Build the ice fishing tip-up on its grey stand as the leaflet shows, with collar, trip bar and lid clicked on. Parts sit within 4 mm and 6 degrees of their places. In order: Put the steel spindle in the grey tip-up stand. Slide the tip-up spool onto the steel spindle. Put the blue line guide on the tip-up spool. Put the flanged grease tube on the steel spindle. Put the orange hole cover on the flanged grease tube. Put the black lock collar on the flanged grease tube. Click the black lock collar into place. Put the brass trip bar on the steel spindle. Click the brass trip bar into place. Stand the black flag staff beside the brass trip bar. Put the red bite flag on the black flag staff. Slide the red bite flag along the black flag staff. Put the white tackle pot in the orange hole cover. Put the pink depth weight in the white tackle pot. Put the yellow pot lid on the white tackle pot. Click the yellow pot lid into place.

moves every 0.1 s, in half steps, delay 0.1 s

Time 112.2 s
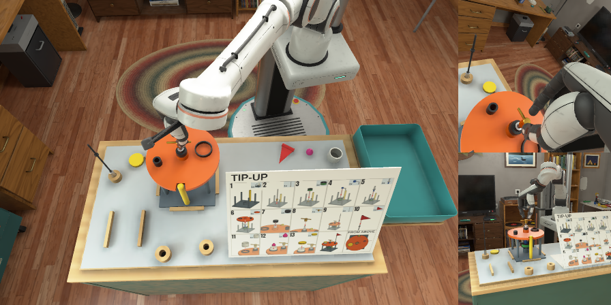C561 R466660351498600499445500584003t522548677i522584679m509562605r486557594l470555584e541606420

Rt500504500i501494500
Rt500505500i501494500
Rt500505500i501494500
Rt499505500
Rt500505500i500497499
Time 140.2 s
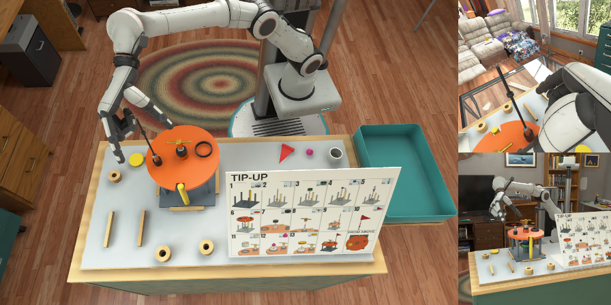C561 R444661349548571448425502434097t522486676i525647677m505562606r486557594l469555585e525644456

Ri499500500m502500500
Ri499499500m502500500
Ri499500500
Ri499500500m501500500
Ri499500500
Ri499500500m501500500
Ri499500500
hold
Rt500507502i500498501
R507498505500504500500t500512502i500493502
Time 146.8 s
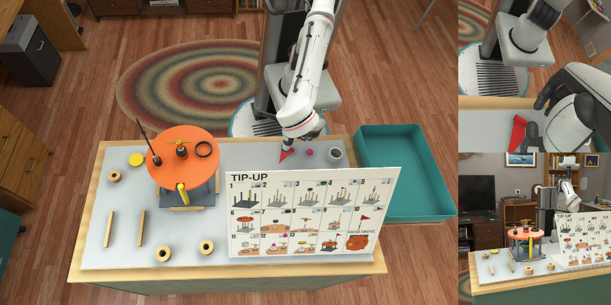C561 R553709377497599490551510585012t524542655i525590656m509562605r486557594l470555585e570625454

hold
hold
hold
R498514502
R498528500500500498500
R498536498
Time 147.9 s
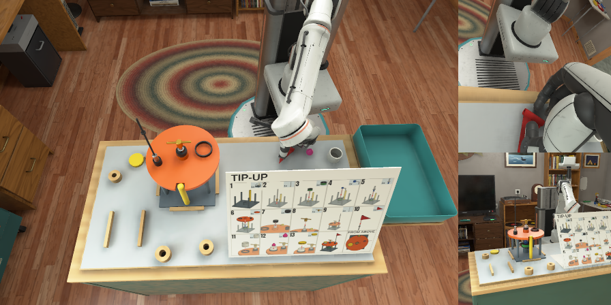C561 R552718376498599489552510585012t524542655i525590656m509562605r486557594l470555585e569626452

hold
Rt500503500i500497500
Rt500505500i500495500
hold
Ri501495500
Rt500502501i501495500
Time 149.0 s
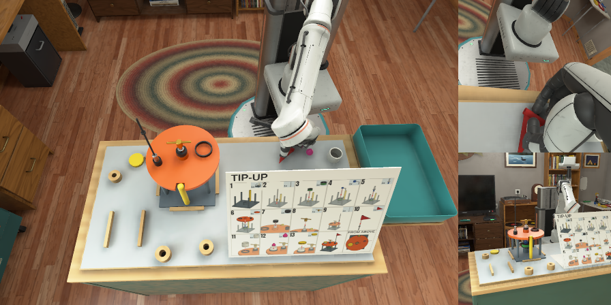C561 R552718376498599489552510585000t524550654i526581658m509561605r486557594l470555585e569626452

hold
Rt500503501
Rt500498501
Rt501500500i500498499m500500499r500500499l500500499
Rt500501499i500496498m500499495r500500496l500500496
Rl501500496
Rm500500495r500500496l501501496
Rt501502500m500500495r500500496l501501496
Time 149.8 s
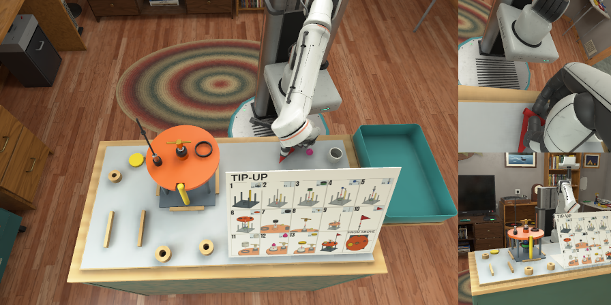C561 R552718376498599489552510585000t524553653i526581656m509561601r486557590l470555581e569626452

Rr499500496
Rt501503499m500500496r499501496l500501497
R498496502t501505499i501494498m500500496r500501496l500501497
R498486502t501505498m500500496r500501496l500501497
R500472502t501506498i501494497m500501497r500501497l500501497
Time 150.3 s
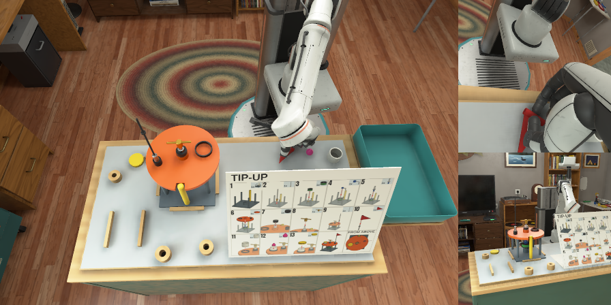C561 R552718376498599489552510585000t524553654i526581656m509561594r486557584l470557576e569626452

R498460504500498502500t501507497i501494497m500501497r499502498
R491450513501496510500m500502498r499502498l500501498
R484444522502494518500m500502498l500501499
R475440527503490524500r500502498
R469440530503488530500
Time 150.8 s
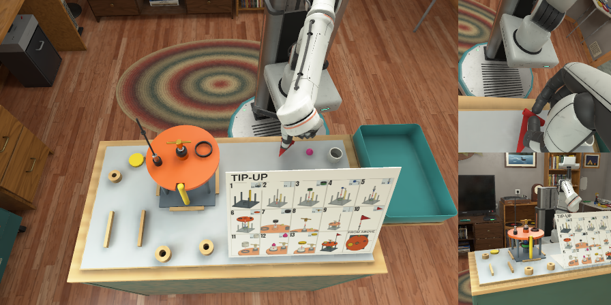C561 R550706378492599489549513586000t524553654i526580656m509563590r486559580l469559572e571625456

R467440530504488532500
R465442530506488534500
R463444526506488534500
R462442523504488534500
R458440517504488534500
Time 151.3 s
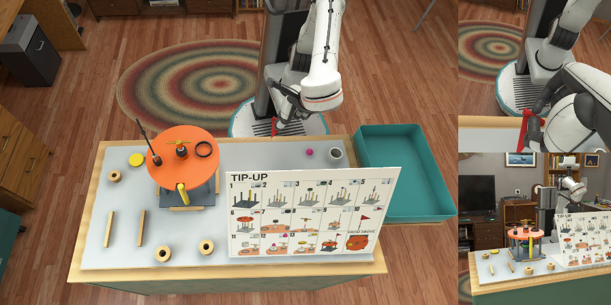C561 R540689386466594490533522592000t524553654i526580656m509564589r486561579l469559572e575622465

R453442512506488534500
R446440506506488536500
R442438503504488538500
R435436497504486538500
R430436490504486538500
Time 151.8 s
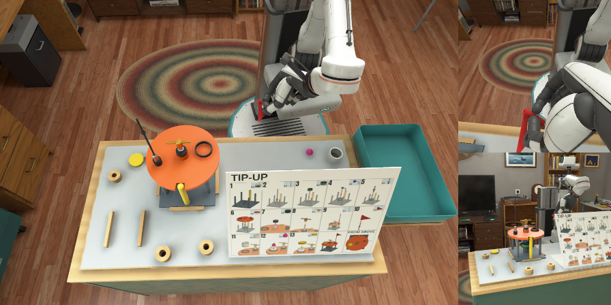C561 R525672388441580487514526596000t524553654i526580656m509564589r486561579l469559572e576621469

R427440480504486538500
R422440471502486538500
R421442465502488536500
R421444463502488534500
R421448459504486534500
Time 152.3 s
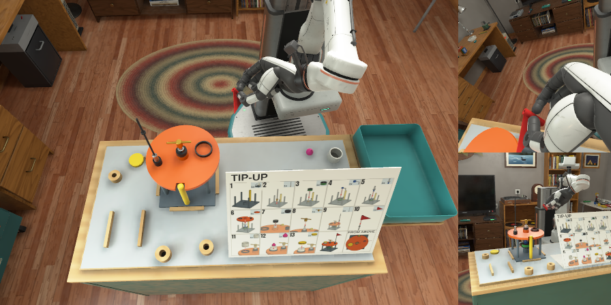C561 R504653381421558481494524597000t524553654i526580656m509564589r486561579l469559572e576622466

R421448459502486534500
R420450453502486532500
R420450451502488532500
R421454447501488530500
R421456447501488528500
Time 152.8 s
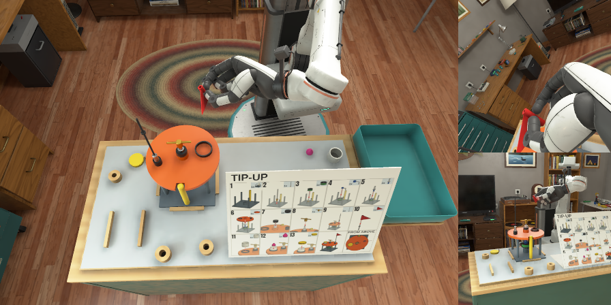C561 R482638369410535473477516596000t524553654i526580656m509564589r486561579l469559572e572624457

R419456445501486528500
R419456445501486528500
R423458445501488528500
R425460446501488526500
R434472453503490524500
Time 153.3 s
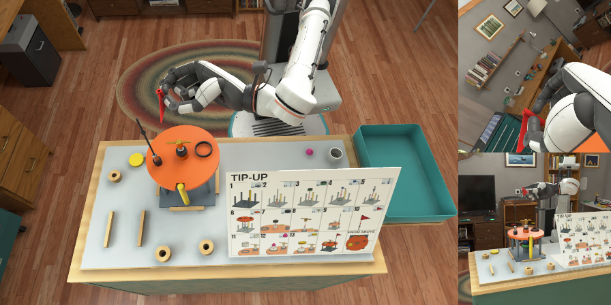C561 R458623351407511464464506593000t524553654i526580656m509564589r486561579l469559572e563632442

R447486464502492520500
R467512476499492512500
R483526490499494506500
R496520500500498504500
hold
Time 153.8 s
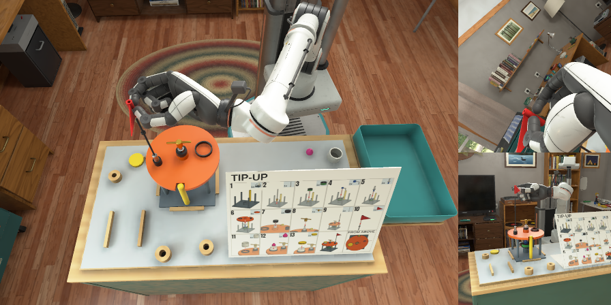C561 R448622344409501459459501591000t524553654i526580656m509564589r486561579l469559572e559635438

hold
hold
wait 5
R501508508498500498500
R501514510
R501514508498500498500
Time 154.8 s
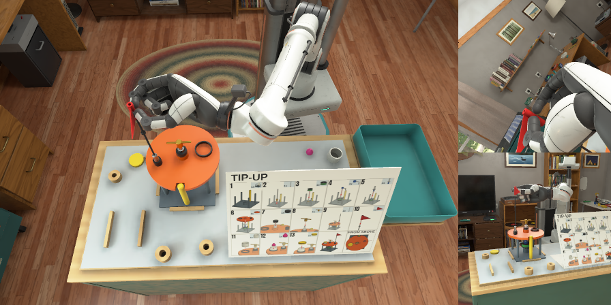C561 R448623344409501459459500591000t524553654i526580656m509564589r486561579l469559572e559635438

R500510504
R500512504
R500512504
hold
R502502504
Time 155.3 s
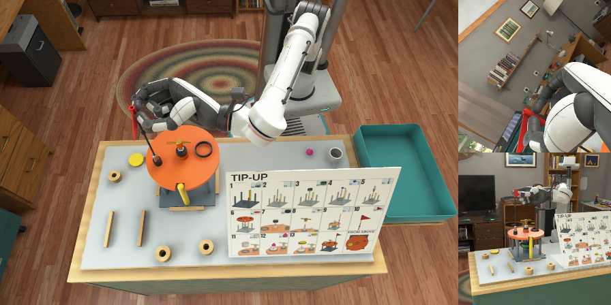C561 R447627344409502459459502591000t524553654i526580656m509564589r486561579l469559572e560634438

hold
hold
R500516504
R500534504
R500546504
R501546506
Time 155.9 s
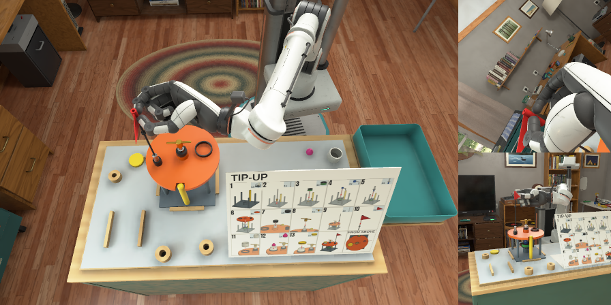C561 R448631344409502459459502591000t524553654i526580656m509564589r486561579l469559572e560634439

R501540506
R500528504
hold
R500504504
hold
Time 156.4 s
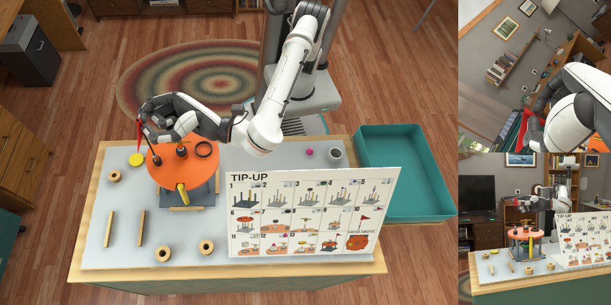C561 R448639344409501459459502591000t525553654i526580656m509564589r486561579l469559572e560634438

hold
Rt500504498i501497499
Rt499500500i500499500
Rt500499500i500501500
Rt500498500i499502500
Rt500497500i499503500
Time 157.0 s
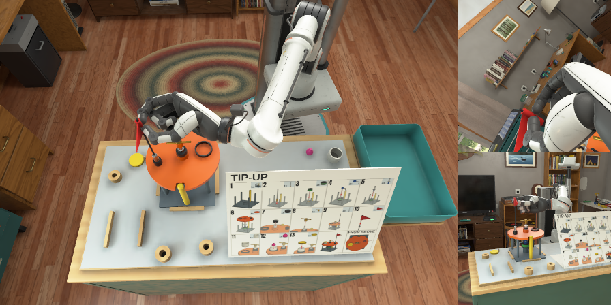C561 R447639344409502459459502591000t524552654i526580657m509564589r486561579l469559572e559634438

Rt500492500i499508500m500498507r500498506l501498505
Rt500492500i499508500m500499508r500498505l500498504
Rm500500508r500498509l501497508
Rm500500508l500499505
Rm500499507r500499507l500500504
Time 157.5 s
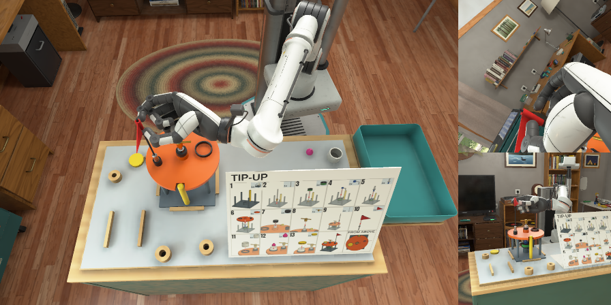C561 R447639344409502459459502591011t524544654i525590657m509563597r486558586l469557578e559634438

Rm500499505r500499504l501500502
Rr500500503l501499503
Rm500500502l501500502
Rr500500501l501500502
hold
hold
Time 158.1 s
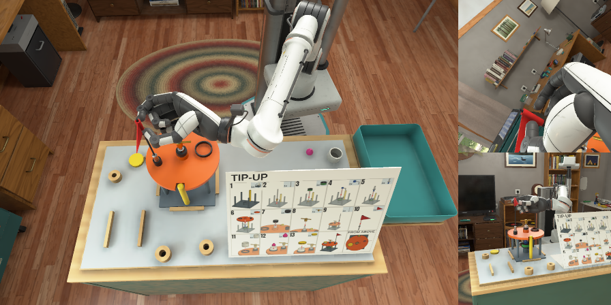C561 R447639344409502459459502591012t524543654i525591657m509561605r486557594l470556584e559634438

R515492510t500498500i500502499
R532484518
R543476523i500501500
R543476523
R537480520
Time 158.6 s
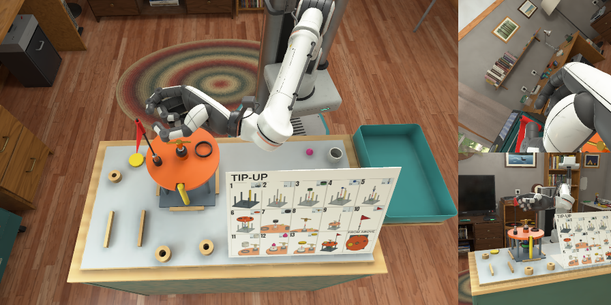C561 R455635348409502459459502591014t524541654i525592656m509562606r486557594l470556585e564631444

R530484517
R516492512
hold
hold
hold
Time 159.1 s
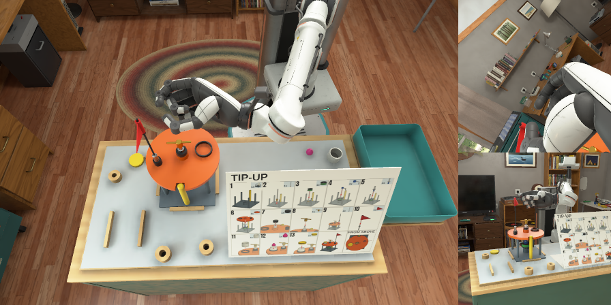C561 R459632350409502459459502591014t524541654i525592656m509562606r486557594l470556585e565629446

hold
R500496504
R500484504e497494478
R500466504e497476478
R500452504e497466478
R500450504e497468478
